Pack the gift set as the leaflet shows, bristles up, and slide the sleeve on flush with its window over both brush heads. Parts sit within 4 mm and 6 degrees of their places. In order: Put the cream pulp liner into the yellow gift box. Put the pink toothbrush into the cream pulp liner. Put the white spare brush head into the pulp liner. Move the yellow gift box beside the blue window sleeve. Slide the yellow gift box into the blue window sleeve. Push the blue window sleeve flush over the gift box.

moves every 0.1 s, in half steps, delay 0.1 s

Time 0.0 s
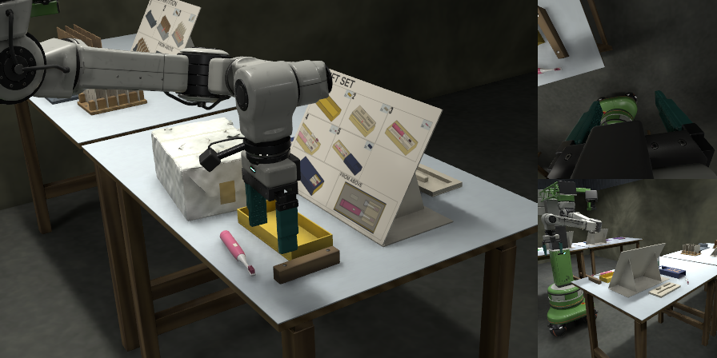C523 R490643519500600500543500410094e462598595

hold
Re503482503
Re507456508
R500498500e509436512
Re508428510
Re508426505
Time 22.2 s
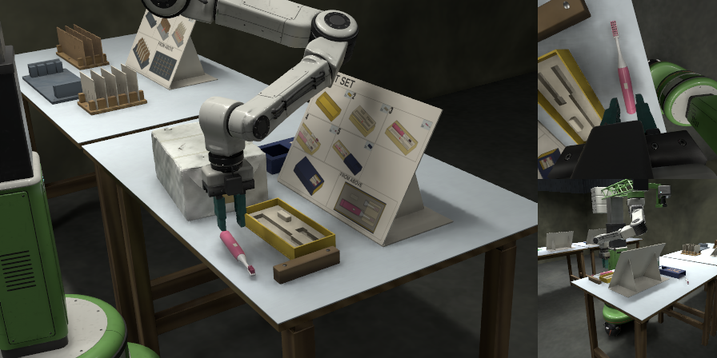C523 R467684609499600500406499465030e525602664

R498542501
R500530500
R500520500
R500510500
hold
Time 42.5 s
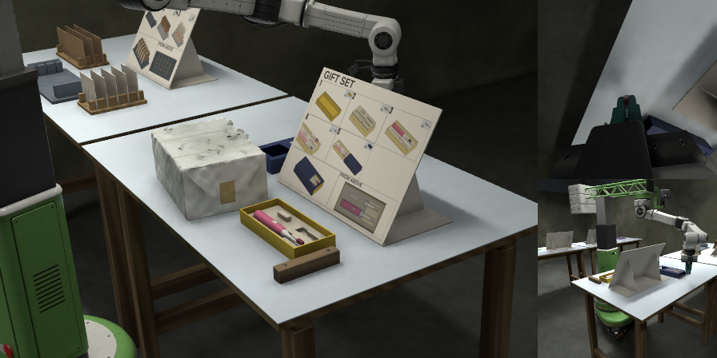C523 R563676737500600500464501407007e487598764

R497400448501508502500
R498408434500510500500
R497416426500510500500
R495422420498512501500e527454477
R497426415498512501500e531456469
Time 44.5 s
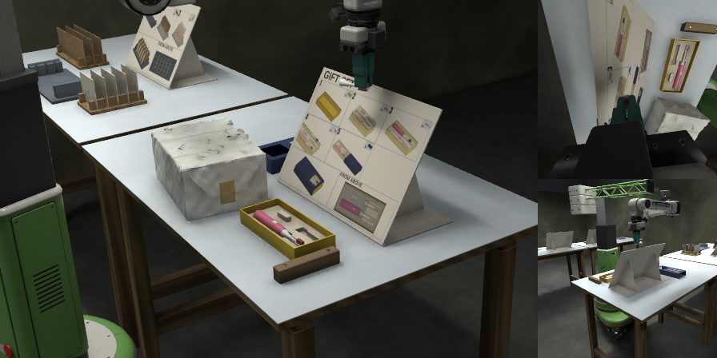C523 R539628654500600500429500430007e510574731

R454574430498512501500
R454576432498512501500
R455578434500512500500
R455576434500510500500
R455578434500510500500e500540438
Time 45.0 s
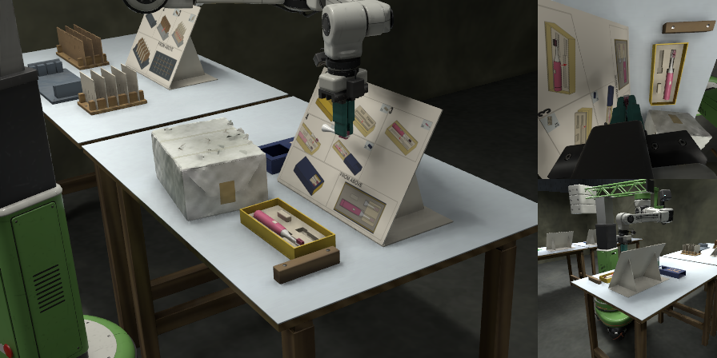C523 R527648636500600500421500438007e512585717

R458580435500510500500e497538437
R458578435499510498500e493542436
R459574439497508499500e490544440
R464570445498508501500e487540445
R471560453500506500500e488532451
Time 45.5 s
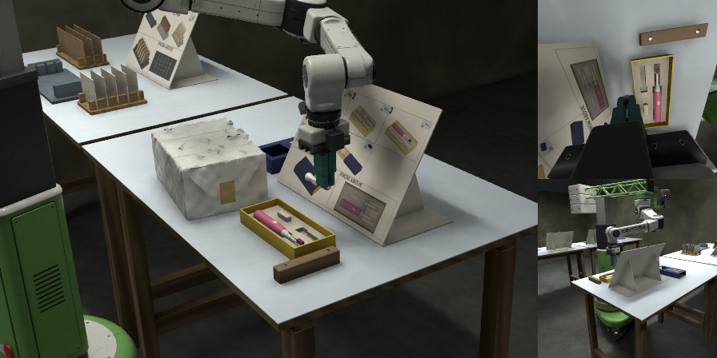C523 R516669619500600500416500445007e511596700

R475546463
R482530475499502498500
R490520485
R495510493500502500500
R499502496
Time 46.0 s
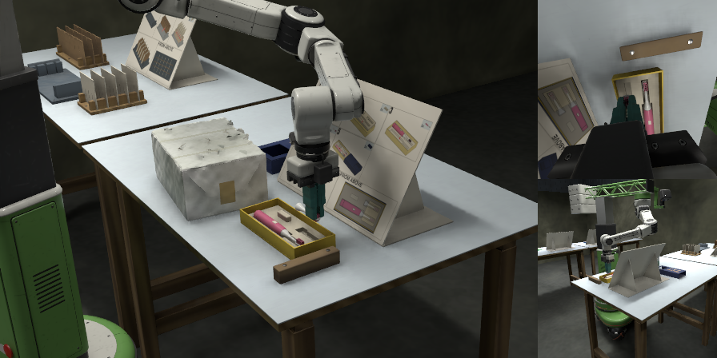C523 R510680610500600500415500448007e509603690

hold
R500498500
hold
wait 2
R500516500
R500534500
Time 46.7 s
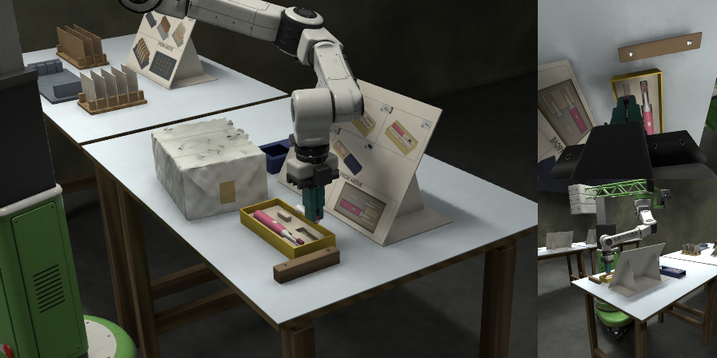C523 R510681610500600500414500449007e508603690

R500546500
R500544500497500499500
R500536500
R500526500e496508495
R500512500
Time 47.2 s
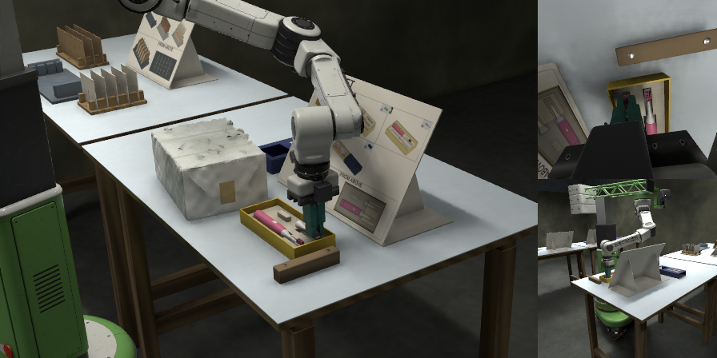C523 R510691610500600499414500449007e506609689

hold
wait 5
R500500500500500500510
hold
hold
hold
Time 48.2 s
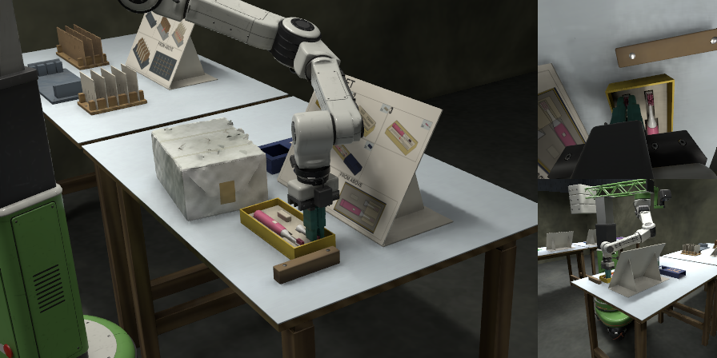C523 R510692610500600499414500449007e506609689

hold
hold
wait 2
R500482500
R500462500
R500444504
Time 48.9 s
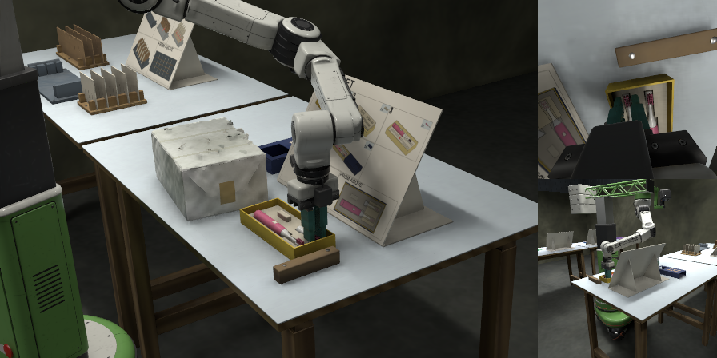C523 R510691610500600499414500449017e506608689

R497438514
R492448529e514470531
R488464541
R484476558503500501500
R484480568
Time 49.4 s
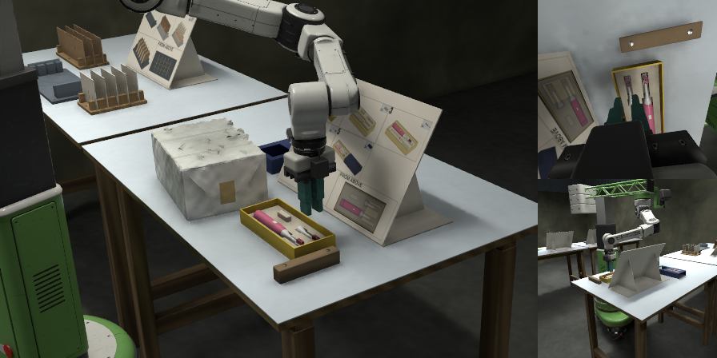C523 R509678615500600499414500449017e509601696

R485482566
R487486554e502488551
R489490538
R493492526
hold
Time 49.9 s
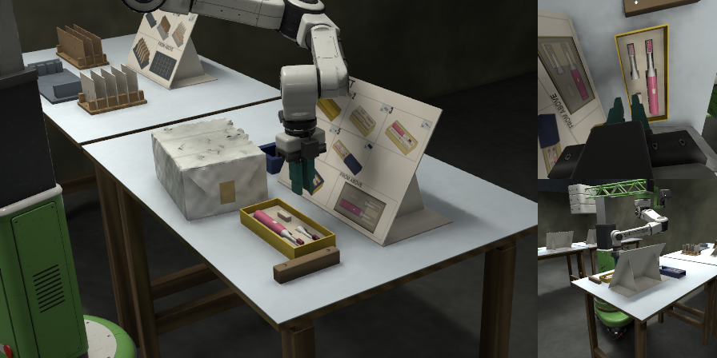C523 R505674630500600500414500448017e510599711

hold
hold
hold
hold
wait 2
R500516500500500500496
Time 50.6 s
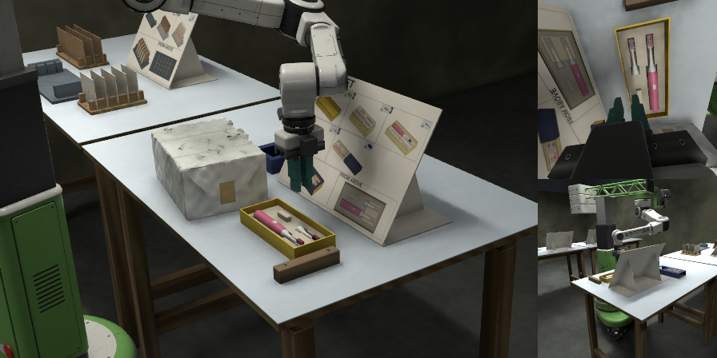C523 R504673632500600500414500448017e510599712

R501534502
R501552502
R501560502e490530497
R498560501e492528495
R500550500e492524495
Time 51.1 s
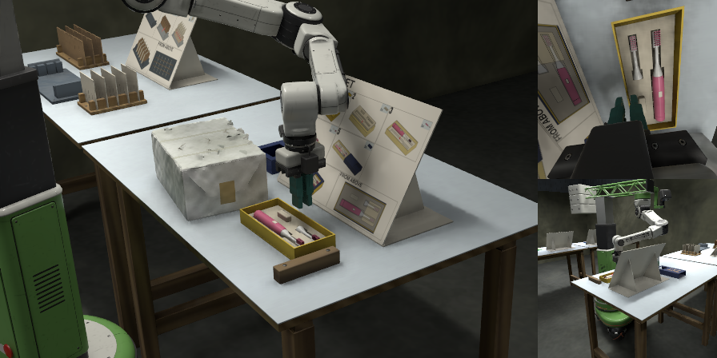C523 R504685632500600500414500449013e508604712

R500536500e493518498
R500522500
hold
R500502500
hold
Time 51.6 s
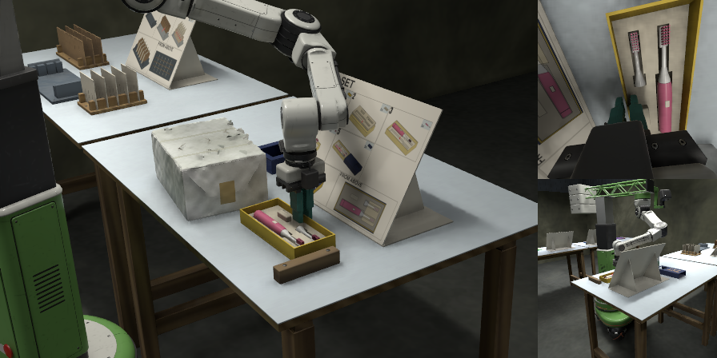C523 R504692632500600500414500448013e507609711

hold
hold
hold
hold
R500500500500500500487
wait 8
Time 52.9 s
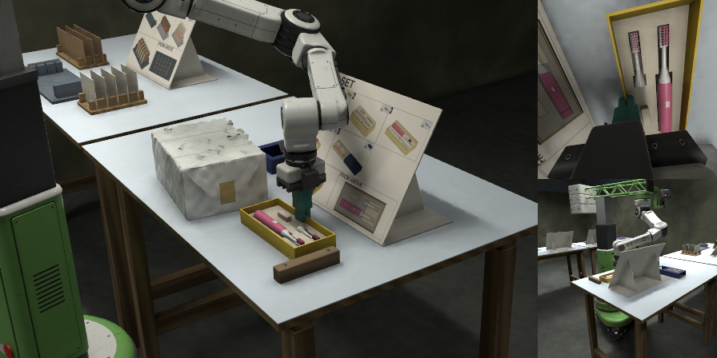C523 R504692632500600500414500449002e507609711

hold
R500480500
R500456500
R497426499500502500500e514460508
R495406498500506500500e517446506
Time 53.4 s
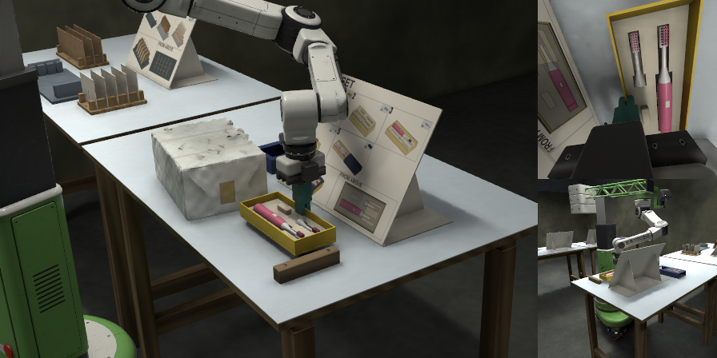C523 R504684632500600500414500449002e508604712

R488392496500512500500e518440502
R481388495501520502500e516440498
R469390491501524502500e514440492
R459396488501526502500e512444487
R454412492501524502500e509452484
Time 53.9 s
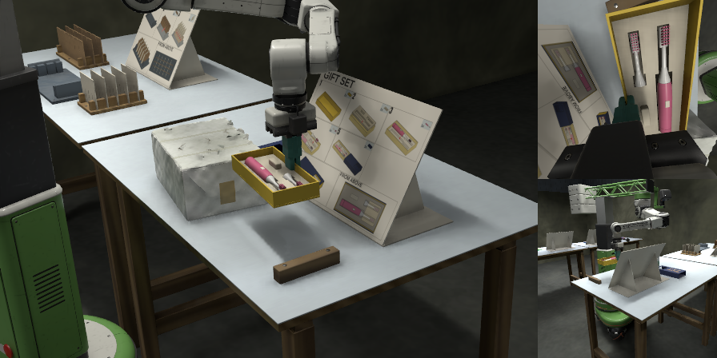C523 R499658630500600501407500463002e512591711

R456430502503520501500e506460489
R464446524503520501500e503468514
R475456552501520502500e498472544
R487466582501522502500
R496472600501526502500
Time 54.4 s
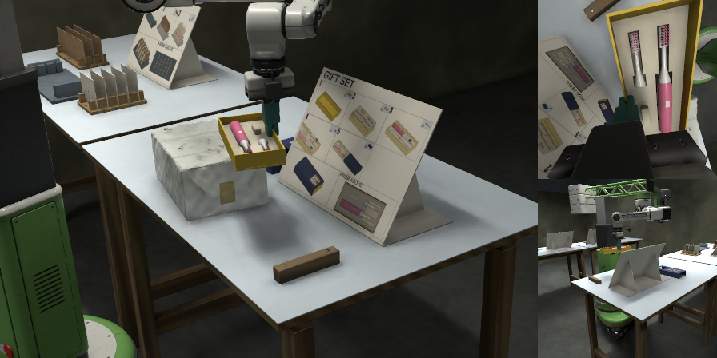C523 R490641640500600502401500484002e513580718

R502478611503528501500
R507484613502528499500
R512488613502528499500e453480623
R514492615503528501500e442478623
R516494614503528501500
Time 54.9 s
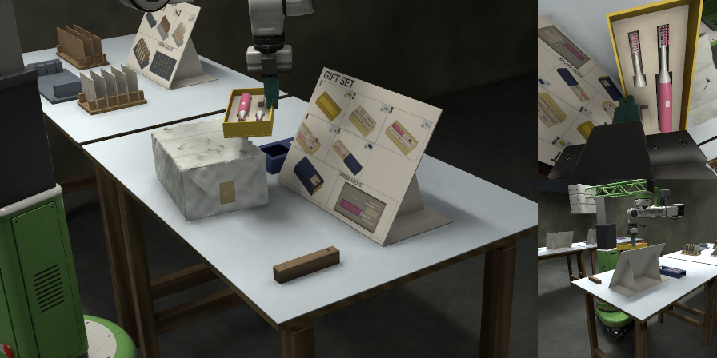C523 R492638666501600503400501507002e505577743

R518496613503528501500
R520498612502528499500
R522500612502528499500e405490599
R528504611502528499500e404488584
R533508609502530499500e404488573
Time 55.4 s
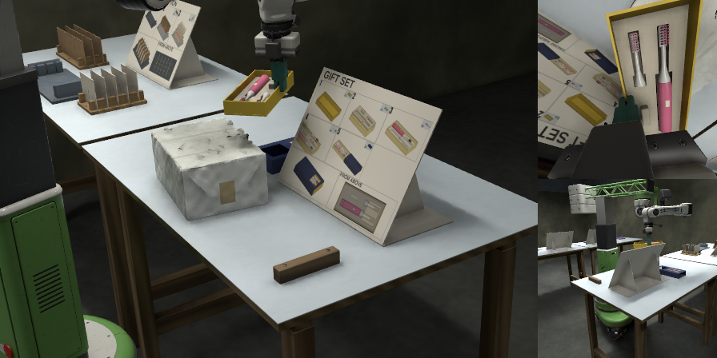C523 R497637696502600504406500533002e483574773

R541512606502530499500
R546516602502528499500
R554524595502528499500
R561528592502528499500e459508522
R568534583502528499500
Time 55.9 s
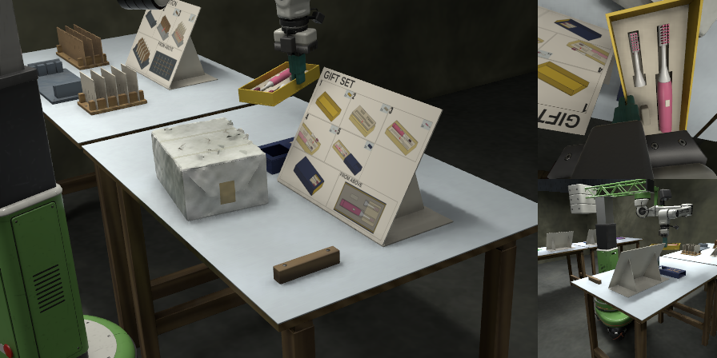C523 R509642723503600504417500556002e461574787

R576538576502528499500
R581544565504528499500e511518496
R584546558503526497500e524518489
R589550547501526497500e537530479
R592552539501526497500e544532475
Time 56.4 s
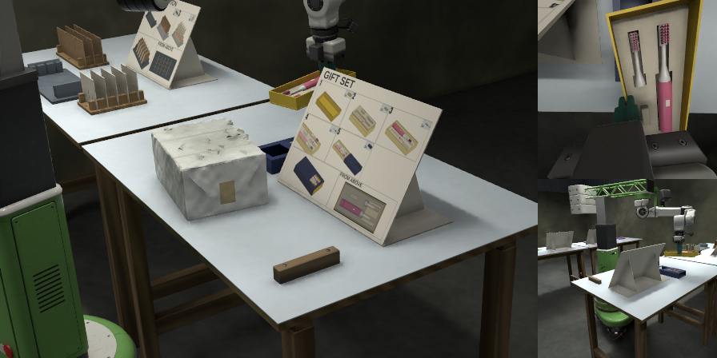C523 R529654742505600505434500575002e461578788

R596556532501524497500
R595558525501524497500
R592556516502522499500
R585552510502520499500
R572544504501516497500
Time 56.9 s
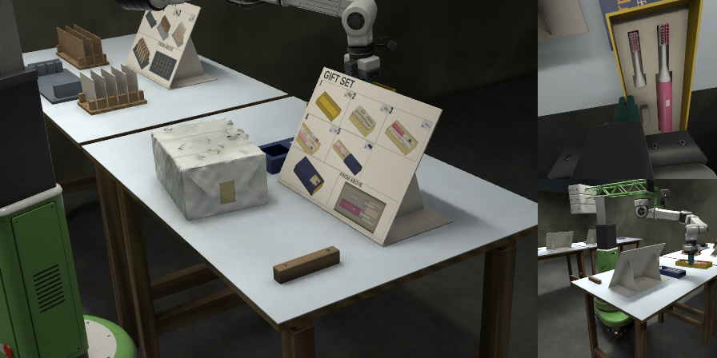C523 R553669750506600504451500587002e474589779

R559534503501512497500
R542522499501508497500
R528514496501506497500
R514506497
hold
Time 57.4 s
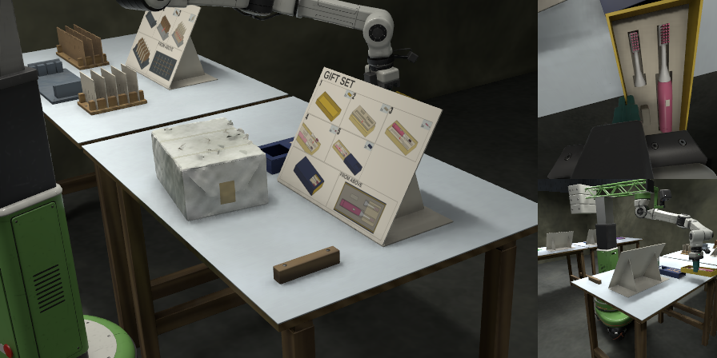C523 R565676751508600503459500591002e483595769

hold
hold
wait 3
R499516498502500499500
R499534496503502497500e502510495
R496546495503502497500
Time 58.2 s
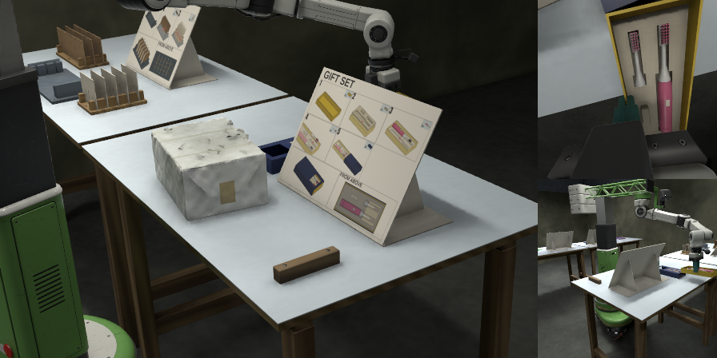C523 R565677751508600504459500591002e484596769

R494544496503500497500
R491534493503500497500
R489520494
R489508494
R490502495
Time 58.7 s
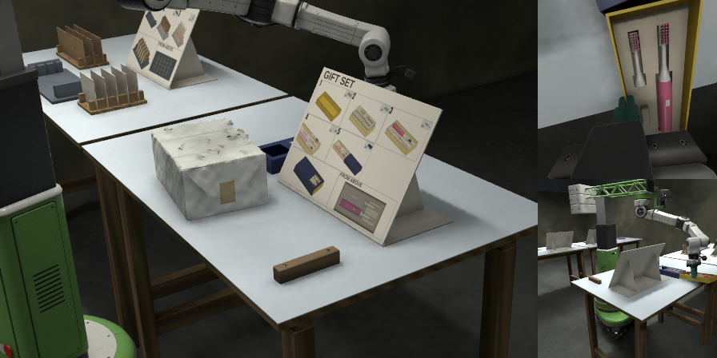C523 R564687749511599506460499592002e483600768

R492494497
R497492499501500502500
R500498500498500507500
R500506500495500510500
R497512499494500513500
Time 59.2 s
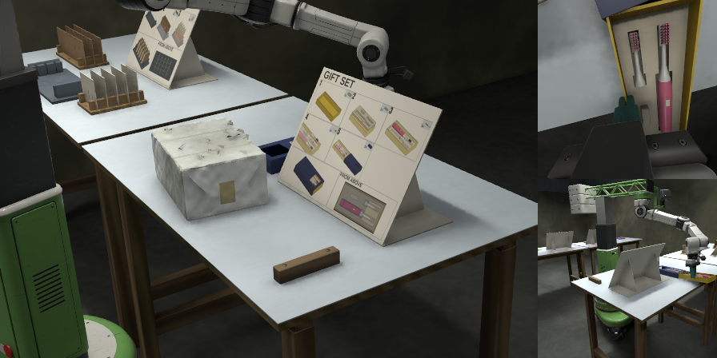C523 R562687748509599505460499592002e483600768

R499514498495500510500
R499512496498500507500
R497508499
hold
R500500500500500500500
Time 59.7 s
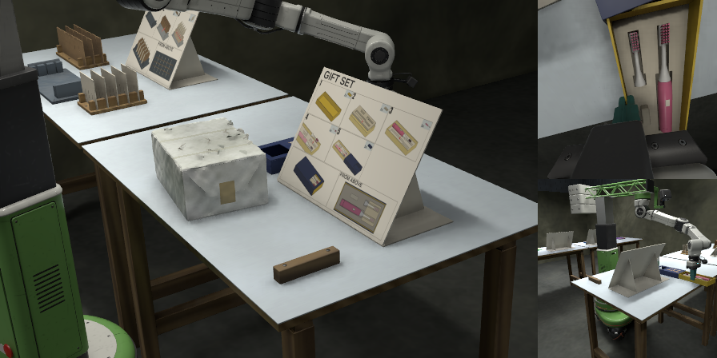C523 R562691748502600502460499592002e485603764

R501500497
R502500495
R502500495
R501500497501496497500
R499498503501492497500
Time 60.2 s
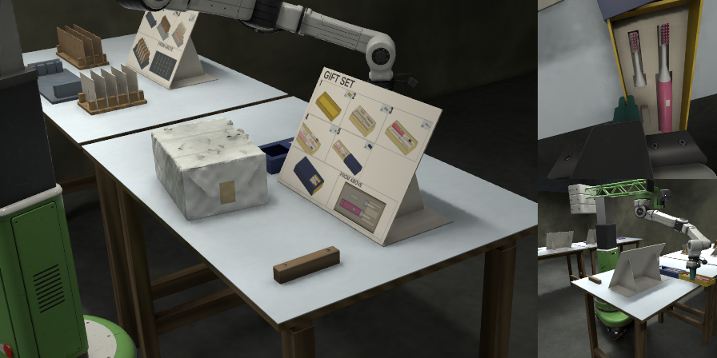C523 R562691747501600502460499592002e486603763

R496500506502488499500
R492500507500488500500
R489500504500490500500
R487500501500492500500
R484500498
